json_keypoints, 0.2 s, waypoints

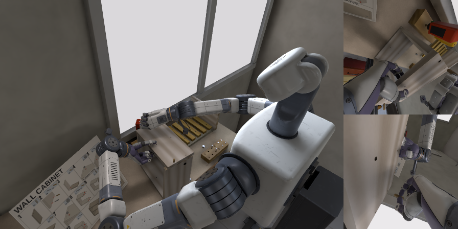R 604 59 304, 90 14 -40, -15 99 2, 0, tips 19 36 107, 20 53 108, 7 45 63, -10 43 56, -22 42 51. L 483 94 250, -30 -95 1, -1 1 100, 38, tips 15 -20 124, 24 -73 125, 6 -73 126, -10 -40 66, -21 -39 59. Base. Camera -70 545 1031, 54 -55 -64, -69 -73 4
{"right": {"points": [495.9, 41.6, 351.7, 605.9, 48.9, 303.3, 603.0, 68.7, 303.7], "thumb": [18.6, 35.9, 106.7], "index": [19.5, 53.4, 108.2], "middle": [6.7, 45.2, 62.8], "ring": [-9.8, 42.9, 56.4], "little": [-21.9, 41.7, 51.0]}, "left": {"points": [518.7, 208.5, 249.7, 482.6, 94.2, 279.3, 483.4, 93.6, 221.4], "thumb": [15.2, -20.4, 124.1], "index": [23.9, -73.4, 125.2], "middle": [6.5, -73.4, 125.5], "ring": [-9.8, -40.1, 65.6], "little": [-21.4, -39.3, 59.3]}, "base": [0.0, 0.0, 0.000]}

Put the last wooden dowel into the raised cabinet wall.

{"right": {"points": [498.1, 44.2, 334.4, 608.7, 53.5, 287.7, 605.3, 73.3, 287.8], "thumb": [17.6, 39.9, 104.7], "index": [19.5, 49.4, 106.2], "middle": [6.7, 45.2, 63.5], "ring": [-9.9, 43.0, 56.9], "little": [-21.7, 41.8, 50.9]}, "left": {"points": [518.3, 208.1, 249.9, 482.2, 93.9, 279.5, 483.1, 93.3, 221.4], "thumb": [15.4, -20.5, 124.1], "index": [23.9, -73.5, 125.2], "middle": [6.5, -73.5, 125.5], "ring": [-9.8, -40.2, 65.8], "little": [-21.1, -39.3, 59.3]}, "base": [0.1, 0.2, 0.000]}
